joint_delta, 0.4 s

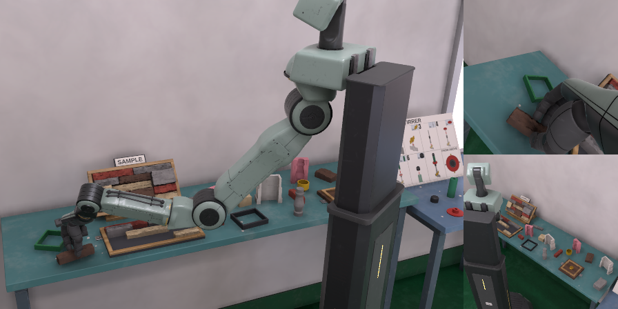R joints -40 36 67 -31 -82 56, 671 378 840, 0 0 -100, 95 -30 0, 22, tips 19 36 148, 31 77 150, 8 77 149, -14 48 76. Torso joints 619. Base. Camera -587 1273 1802, 54 -74 -39, -80 -59 2

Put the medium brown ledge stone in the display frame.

R506442674486470479485t502521493i498488496m500489496r500501495
